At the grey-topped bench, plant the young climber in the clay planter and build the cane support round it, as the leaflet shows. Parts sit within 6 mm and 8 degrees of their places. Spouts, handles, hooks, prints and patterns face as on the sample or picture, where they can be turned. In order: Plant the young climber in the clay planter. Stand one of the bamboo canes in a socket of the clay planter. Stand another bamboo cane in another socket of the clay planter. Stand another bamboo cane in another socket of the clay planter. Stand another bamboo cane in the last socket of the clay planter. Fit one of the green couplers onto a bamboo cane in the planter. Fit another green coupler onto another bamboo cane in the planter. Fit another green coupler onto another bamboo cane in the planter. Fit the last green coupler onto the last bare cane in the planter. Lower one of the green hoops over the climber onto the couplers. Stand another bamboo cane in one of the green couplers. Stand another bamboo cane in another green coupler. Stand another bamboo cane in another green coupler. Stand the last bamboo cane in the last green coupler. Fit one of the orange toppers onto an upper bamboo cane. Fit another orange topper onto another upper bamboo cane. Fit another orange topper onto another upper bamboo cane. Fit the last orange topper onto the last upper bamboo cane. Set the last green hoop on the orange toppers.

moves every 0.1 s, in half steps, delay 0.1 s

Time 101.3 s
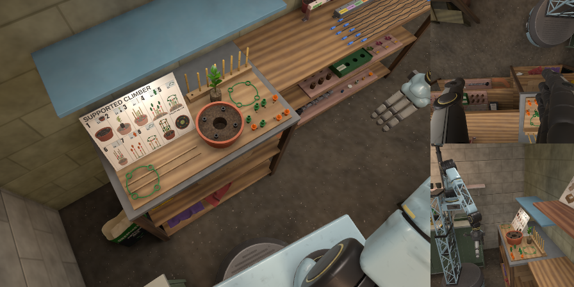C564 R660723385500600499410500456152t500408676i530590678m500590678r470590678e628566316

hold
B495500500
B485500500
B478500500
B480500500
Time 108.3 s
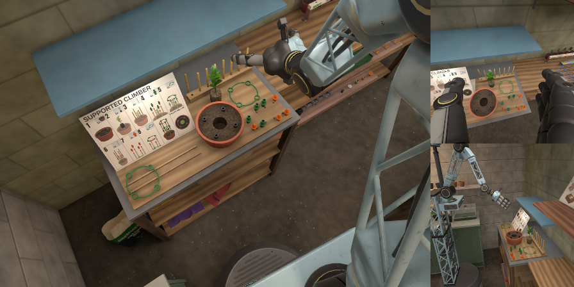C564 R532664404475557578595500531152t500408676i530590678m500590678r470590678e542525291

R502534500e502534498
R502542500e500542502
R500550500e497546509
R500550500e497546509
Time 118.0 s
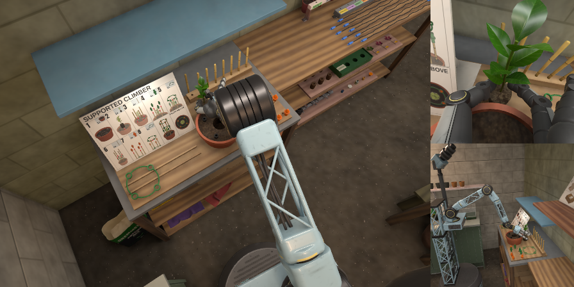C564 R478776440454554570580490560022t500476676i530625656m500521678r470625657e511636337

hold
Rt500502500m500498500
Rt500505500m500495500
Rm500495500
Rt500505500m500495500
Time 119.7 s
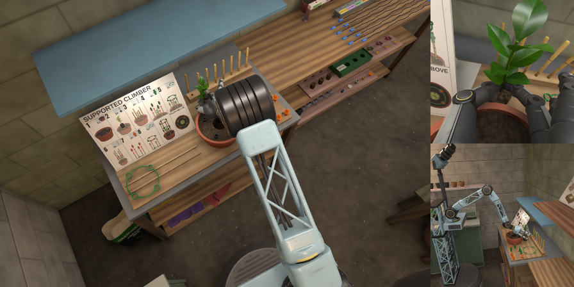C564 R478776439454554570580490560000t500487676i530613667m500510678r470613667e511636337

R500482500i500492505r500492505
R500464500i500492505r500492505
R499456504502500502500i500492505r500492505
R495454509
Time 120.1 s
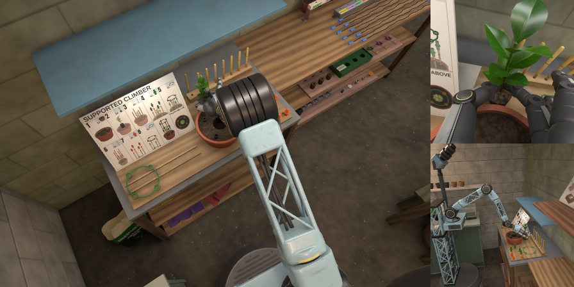C564 R478770440454554571580490559000t500487676i530603673m500510678r470603673e512631335

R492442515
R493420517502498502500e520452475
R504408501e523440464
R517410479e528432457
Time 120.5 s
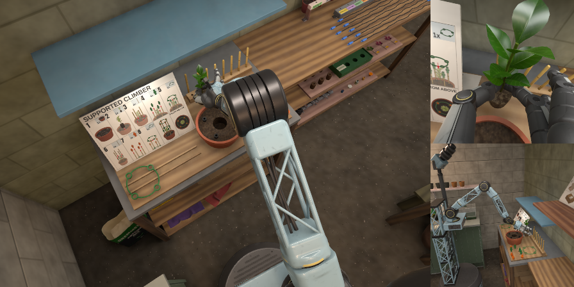C564 R477755442453553571579490560000t500487676i530600675m500510678r470600675e516622330

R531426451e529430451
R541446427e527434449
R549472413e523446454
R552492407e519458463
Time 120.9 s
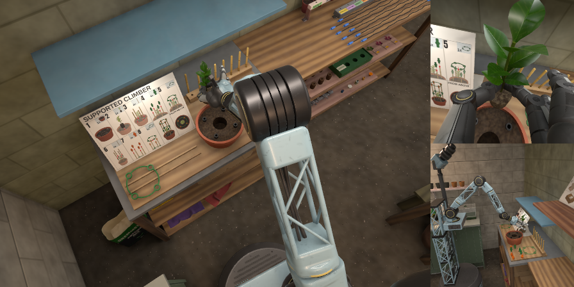C564 R484743431453552571580489560000t500487676i530600675m500509678r470600675e521610322

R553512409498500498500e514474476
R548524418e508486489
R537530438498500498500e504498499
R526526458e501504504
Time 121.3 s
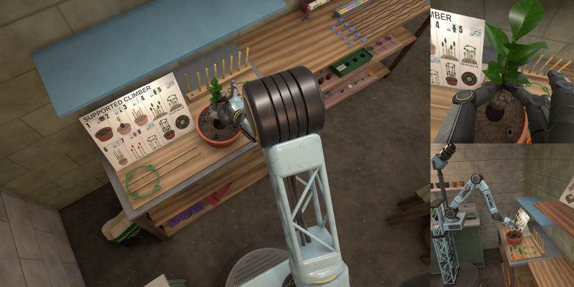C564 R495747411454553571580489559000t500487676i530600675m500509678r470600675e524603316

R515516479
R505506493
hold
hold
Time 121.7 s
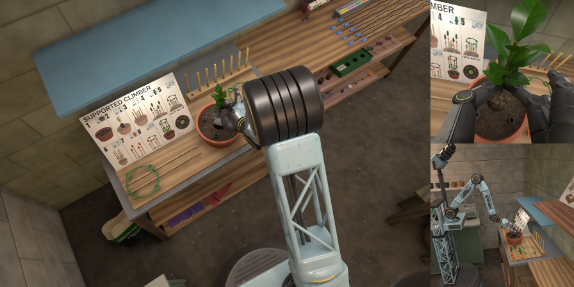C564 R497749408454554571580489560000t500487676i530600675m500509678r470600675e524604316

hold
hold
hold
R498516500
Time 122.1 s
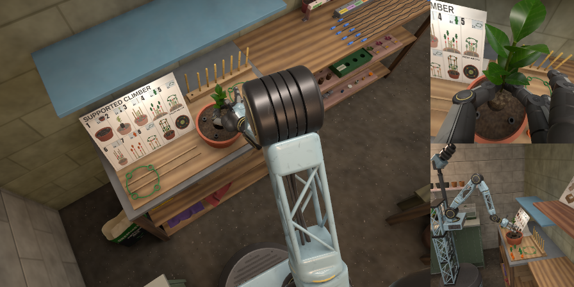C564 R497749408454554571580489560000t500487676i530600675m500509678r470600675e524604316

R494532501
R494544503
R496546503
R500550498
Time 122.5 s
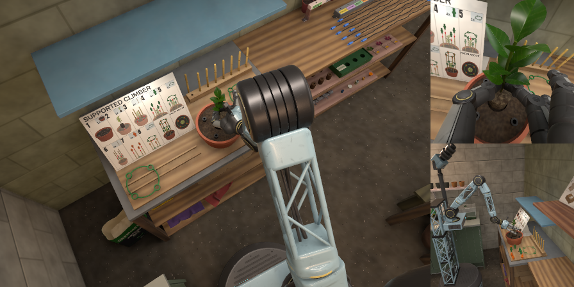C564 R496757409454554571579489560000t500487676i530600675m500509678r470600675e521611322

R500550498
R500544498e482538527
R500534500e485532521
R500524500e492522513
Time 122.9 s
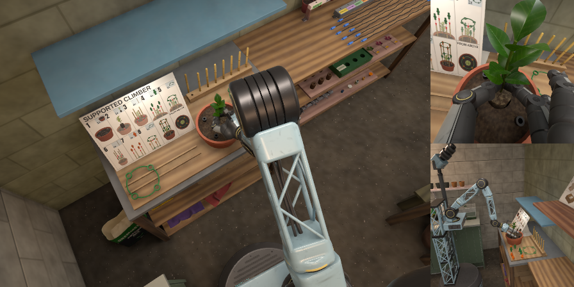C564 R496767408454554571579489560000t500487676i530600675m500509678r470600675e518619328

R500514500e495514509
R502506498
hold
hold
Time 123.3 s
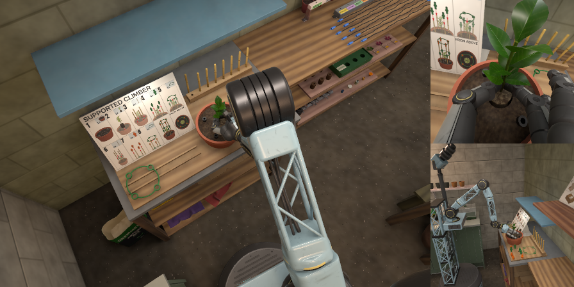C564 R496769408454554571580489560000t500487676i530600675m500510678r470600675e517620329

R500502500
Rt500504498i500499500m500494498r500499500
Rt500501499m500498499
R500498500t500499500i500501500m500501500r500501500
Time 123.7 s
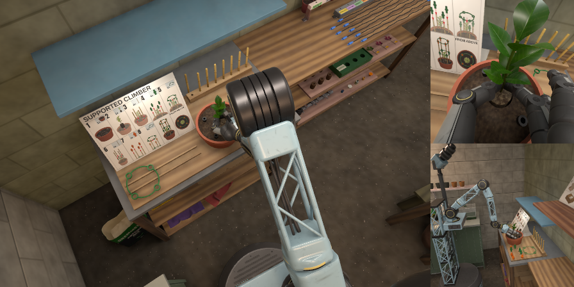C564 R496769409454554571580489560000t500487675i530599675m500510678r470599675e517620329

Ri500501500r500501500
Rt500499500
Rt500498500m500501500
R502496498t500496500m500503499
R508488487t500493500i500508495m500508499r500508495
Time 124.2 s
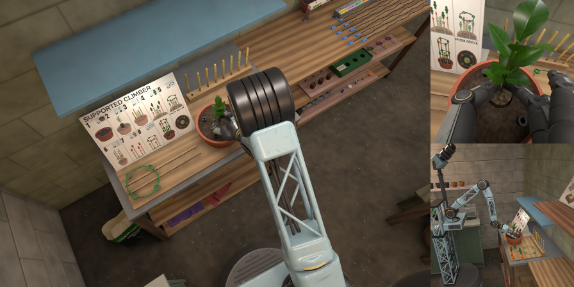C564 R496769409454554571580489560004t500485676i530600675m500512678r470600675e517620329

R516480473t500492500i500513492m500509500r500513492
R521474466i500514491r500514491
R521476468i500513490r500513490
R521486481500498502500i500511491r500511491
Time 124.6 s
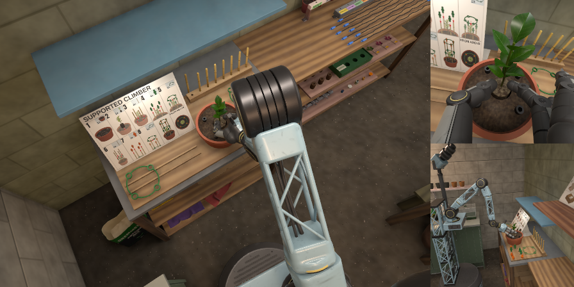C564 R500764402454554571580489560020t500477676i530615665m500521678r470615665e520615326

R521496493i500509492r500509492
R529504506i500506495r500506495
R532506511500502498500e509506509
R520504509e503504504
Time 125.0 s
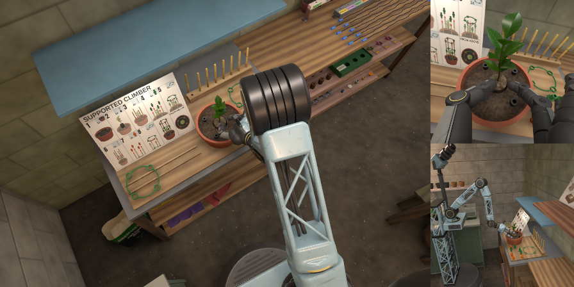C564 R506764402454554571580489560021t500476676i530624657m500521678r470624657e524615327

R505502503e500502500
hold
hold
Rm500501500
Rt500490504i500496504m500510503
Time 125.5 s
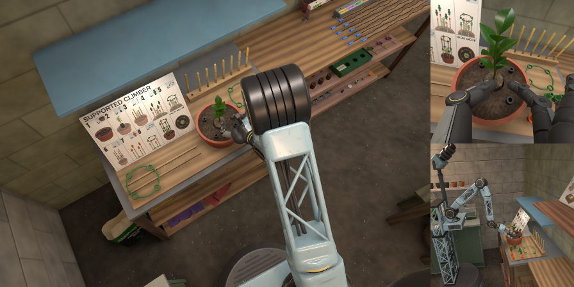C564 R506764403454554571580489559021t500476676i530624657m500521678r470624657e524615327

Rt500470507i500485511m500532506
Rt500445504i500474518m500548504
Rt500446498i500472516m500556497
Rt500457493i500480510m500539494
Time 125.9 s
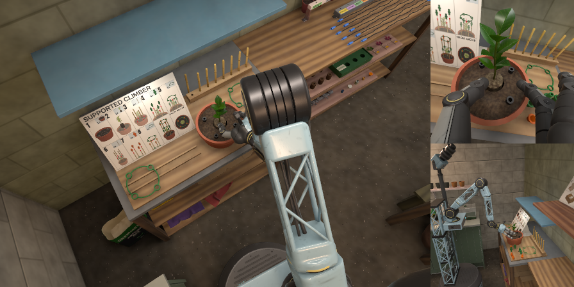C564 R506764403454554571580489559098t500439683i530605671m500561684r470624657e524615327

Rt500478493
Rt500489496
hold
R502500502t500499499i500498500m500500499
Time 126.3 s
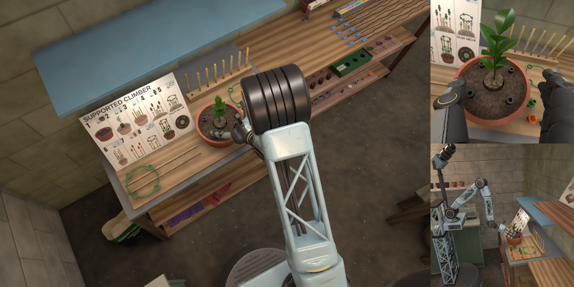C564 R506764403454554571580489559152t500409677i530591678m500590679r470624657e524615327

R513500506t500504499i500494500m500496499
R528502512t500508500i500492500m500492500
R545506519t500510500i500491500m500491500
R555506530500502502500t500510500i500490500m500490500e532514521
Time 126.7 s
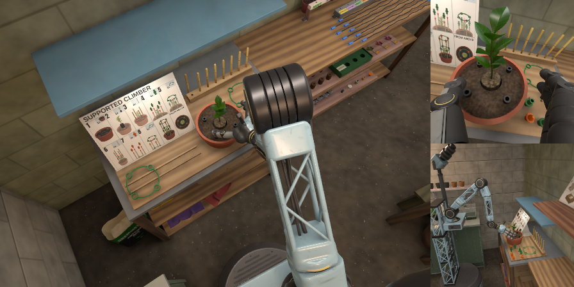C564 R510765404455554571580489559145t500414676i530583678m500583678r470624657e527616329

R561506541t500509500i500490500m500490500e536516525
R562504549503500504500t500507500i500490500m500490500e541520528
R555500558505500505500t500506500i500490500m500490500e541524530
R547500566505502507500t500506499i500489500m500489500e539528530
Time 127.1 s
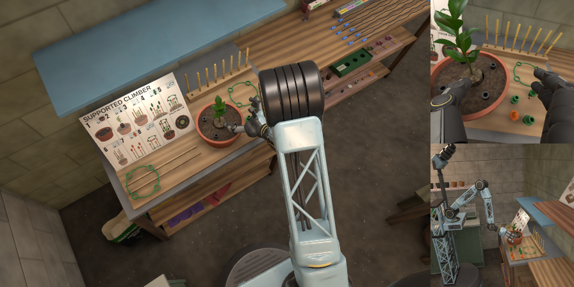C564 R523766414454552572580490559122t500425677i530570678m500570678r470624657e536620335

R535496571505502509500t500507499i500489500m500489500e535530529
R528494577508500511500t500508499i500489500m500489500e531534528
R520494578508500511500t500509500i500489500m500489500
R516494578507502509500t500509500i500489500m500489500
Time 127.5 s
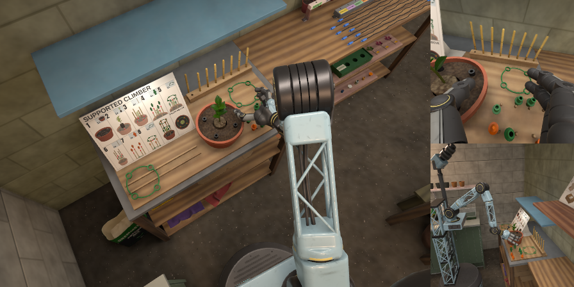C564 R530765428451546574581493558103t500432676i530558678m500558678r470624657e541625340

R512492579509502509500t500509500i500488500m500488500
R510492579509502509500t500510500i500488500m500488500
R509494582508502511500t500510500i500488500m500488500
R506494580508502511500t500510500i500489500m500489500e516544526
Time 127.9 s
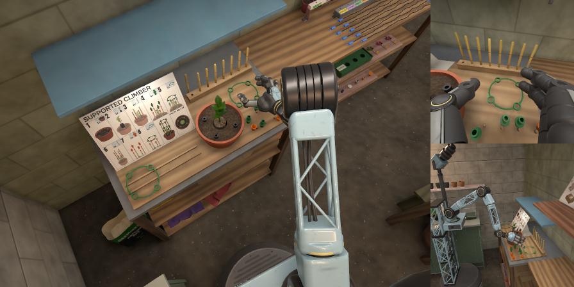C564 R533763447448538577582496557075t500443676i530542678m500542678r470624657e548635346

R506494580507502509500t500510500i500489500m500489500e512544524
R508496580507502507500t500511500i500489500m500489500e514548524
R510498581507502507500t500511500i500488500m500489500e518552526
R510498581507502509500t500512500i500494500m500494500e518554524
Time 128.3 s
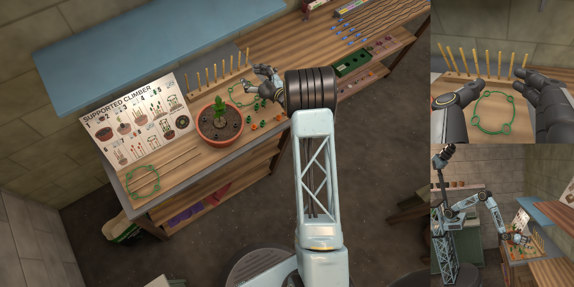C564 R535762465446530579582498557050t500455676i530528678m500529678r470624657e552646352

R510498579507502507500t500512500i500495500m500495500
R512500575507502505500t500512500m500497500
R511500571505502505500t500512500
R512502563505502505500t500502499i500497499m500497499
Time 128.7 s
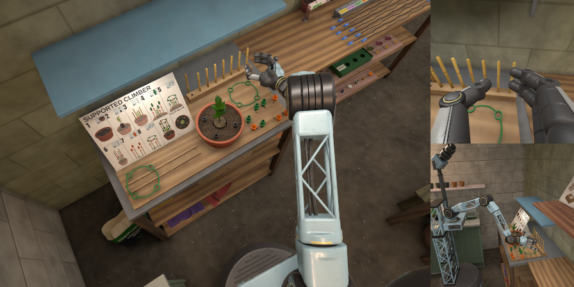C564 R537762480445525580582500557032t500467676i530523678m500523678r470624657e555654355

R509500547t500503499i500496499m500495499r500495505
R505500530502502502500t500503500i500500499m500500499r500501500
R500498514t500502500i500501500m500501500r500501499
Rt500504499i500498499m500499499r500499500
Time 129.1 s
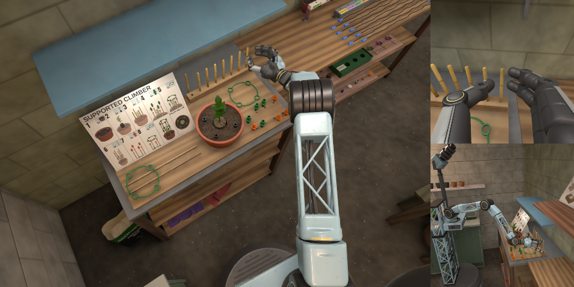C564 R539762491445521581583501556023t500473676i530520677m500519677r470623659e558663358

Rt500505498i500496499m500496499r500493505
R500500498r500492506
Rt500499501i500503501m500503501r500507493
Ri500503501m500503501r500512490
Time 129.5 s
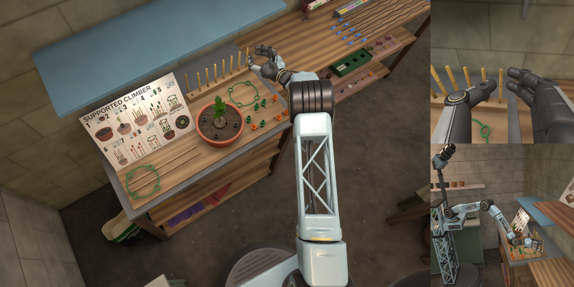C564 R539762491445521581583501556016t500477674i530517677m500517677r470611668e558663358

Rt500499501i500504501m500504501r500510492
Rr500504497
Rr500505496
hold
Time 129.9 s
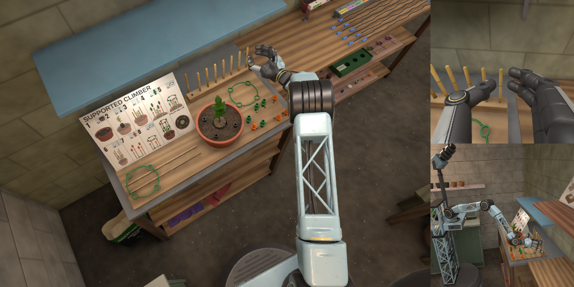C564 R539762491445521581583501556022t500476675i530521678m500521678r470620662e558663358

Rr500504496
R498498502r500503497
R489500510r500504496
R479502519500498500500
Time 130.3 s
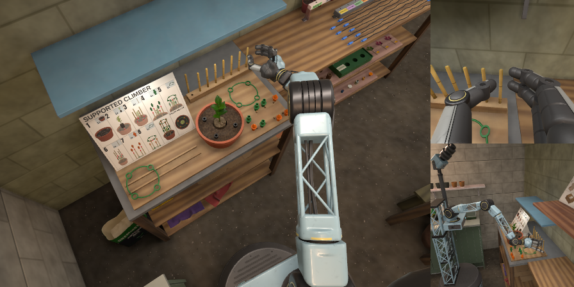C564 R538762492445521581583501556022t500476675i530521678m500522678r470621660e558663358

R474506526
R476506528
R479506523
R485504521
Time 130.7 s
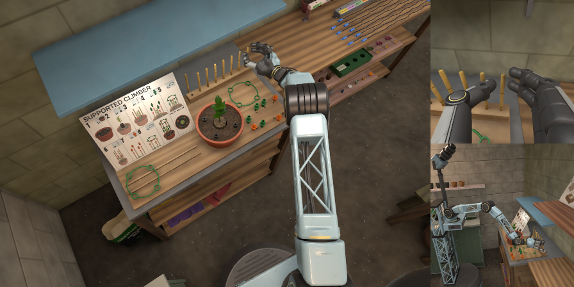C564 R533763498444521580582501557022t500476675i530521678m500522678r470622660e556669359

R492502511
hold
hold
hold
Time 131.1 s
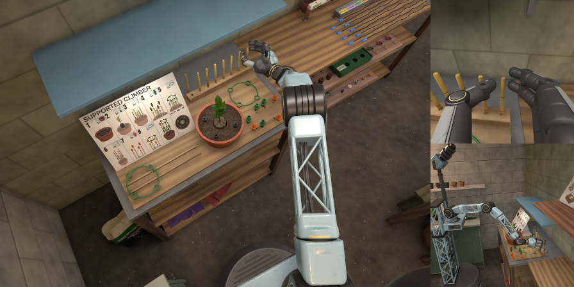C564 R531764499445521581582501557022t500476675i530521678m500522678r470622660e555671360

Ri500499500m500499500r500503497
Rt500504500i500496500m500496500
hold
Ri500496500m500496500
Rt500504500i500496500m500496500
Ri500496500m500496500
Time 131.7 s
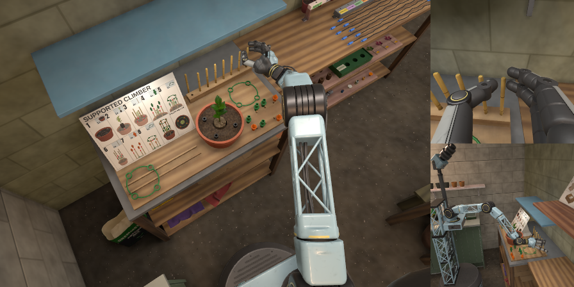C564 R531764499445521581582501557014t500479675i530517678m500517678r470621660e555670360

Rt500504500i500496500m500496500
Rt500504500i500496500m500496500
Ri500496500m500496500
Rt500499500i500496500m500501500
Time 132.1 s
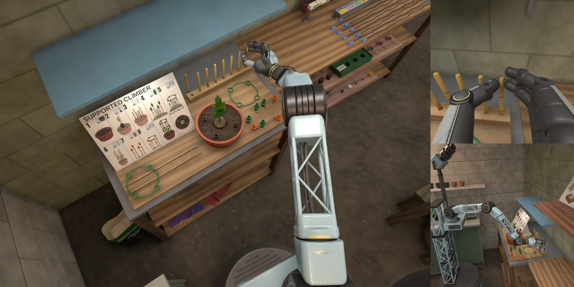C564 R531764499445521581582501557007t500483676i530512678m500514678r470621660e555670360

Ri500496500m500501500
Rt500501500i500501500m500498499
Rt500507498i500497498m500493498r500502498
Rt500512495i500493496m500489496r500498501
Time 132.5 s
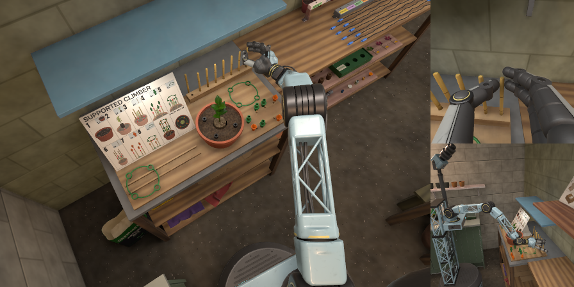C564 R531764499445521581582501557008t500483676i530510678m500514678r470621661e555670360

R500496500t500514494i500491496m500487495r500495504
R500480500r500494505
R500462500r500495503
R500452500t500510496m500485494r500496502e491464491
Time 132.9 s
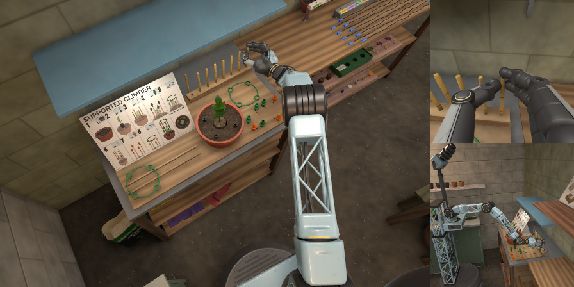C564 R532761499445521581583501557004t500487674i530501674m500514679r470612667e555667359

R500454498500498500500i500499500m500484493r500496502
R498468490500492500500r500492505
R499480478500486500500r500492505
R498480458502478500500
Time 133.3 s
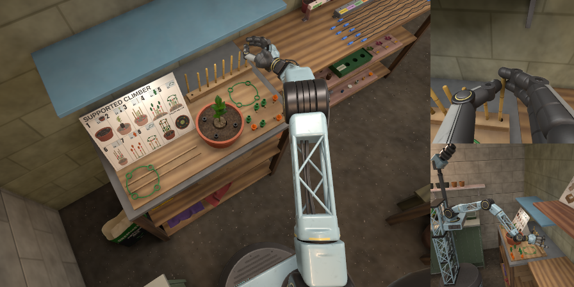C564 R531753498442521579580500560004t500487674i530500674m500515679r470605672e555662358

R492474436502472500500
R488470421500466500500
R481466418500464500500
R477470418500462500500m500483493r500498501
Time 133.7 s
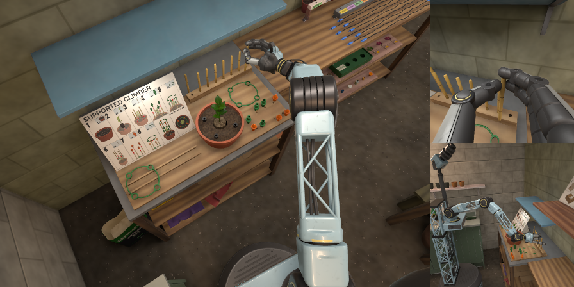C564 R529747484427521565567500575004t500487674i530500674m500515679r470601674e558654355

R474470421500460502500
R472474425500460502500
R471474430502460500500
R467476430502460500500
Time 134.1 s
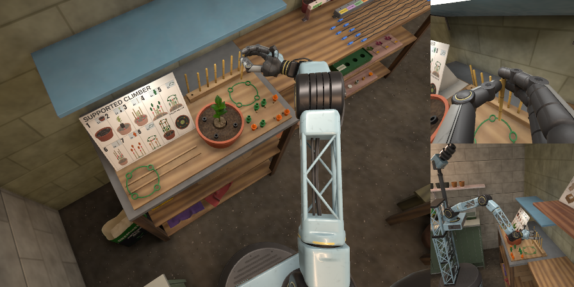C564 R523741467412520544544499590003t500487674i530500674m500514679r470599675e559650353

R463478433500462500500
R461480433500462500500
R459480433500460500500
R457482430500460500500
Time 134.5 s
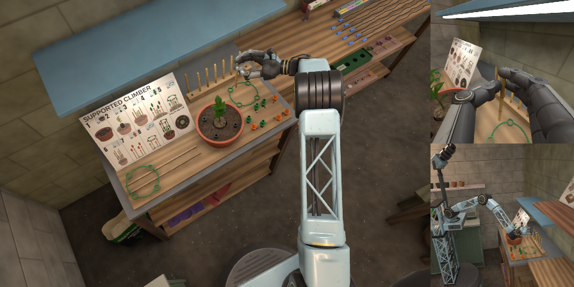C564 R515736452404520519519499598003t500487674i530500674m500514679r470599675e557648353

R457484430500462500500
R459482431502464500500t500509497m500482492r500499500
R464484435502466500500
R471488444500470500500
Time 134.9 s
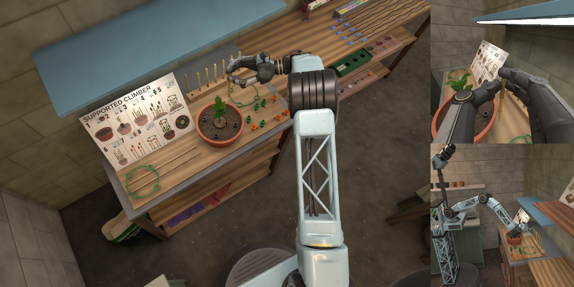C564 R507733436402521494493498600004t500487674i530500674m500514679r470598675e552646352

R477492455500474502500i500499500r500497501
R486498472500480502500
R492506485500486500500
hold
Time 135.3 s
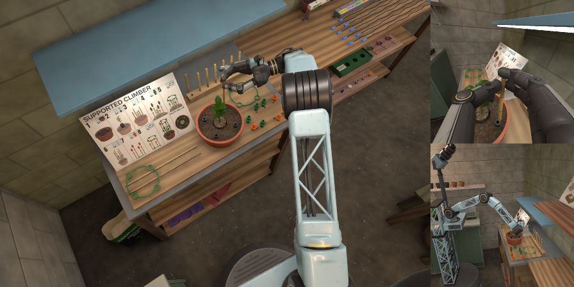C564 R502732428405521478477498597004t500487675i530499674m500514679r470596676e549648353

hold
hold
hold
hold
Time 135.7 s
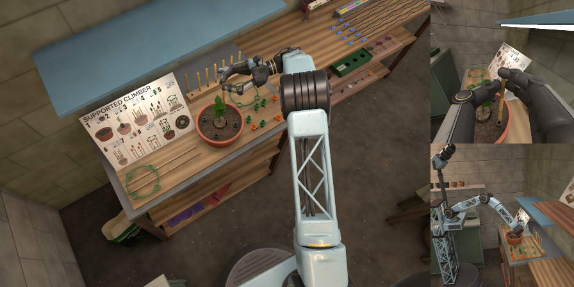C564 R502732427405521476475498597004t500487675i530499674m500514679r470594676e549648353

Rm500481492r500499500
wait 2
R498506498
R498510498
R496514499
R498516498
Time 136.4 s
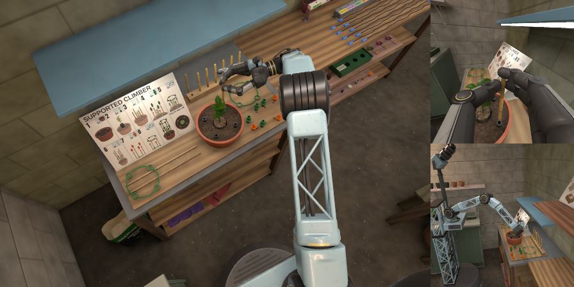C564 R502734427405521476475498597004t500487675i530499674m500514679r470594676e549649353

R498520498
R500520500
R500518500
R500514500
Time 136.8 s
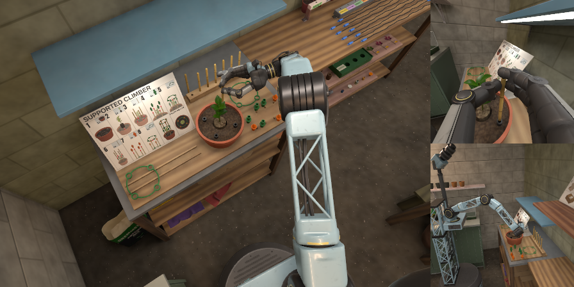C564 R502738427405521476475498597004t500487675i530499674m500514679r470594676e549652354

R500512500t500509497m500480491
R500512500
hold
hold
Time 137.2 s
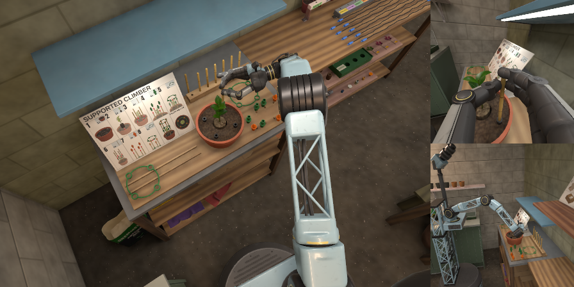C564 R502740427405521476475497597004t500487675i530499674m500514679r470594676e549654355

hold
R500512500
R502520502
R502526502
R502530502
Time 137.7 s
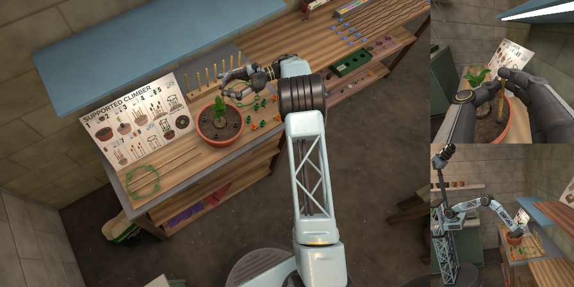C564 R502742427405520476475497597004t500487675i530499674m500514679r470594676e549655355

R500532500
R498534500
R498536500
R500534500
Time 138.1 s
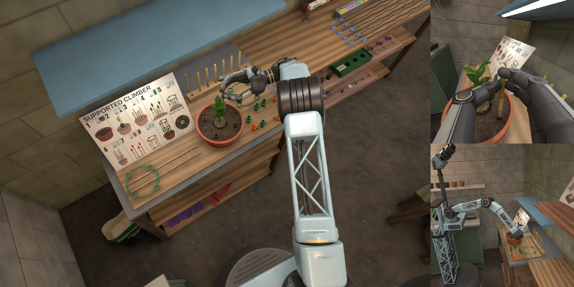C564 R502748427405520476475497597004t500487675i530499674m500514679r470594676e549660357

R500526500
R500520498t500513494i500499500m500485495
hold
hold
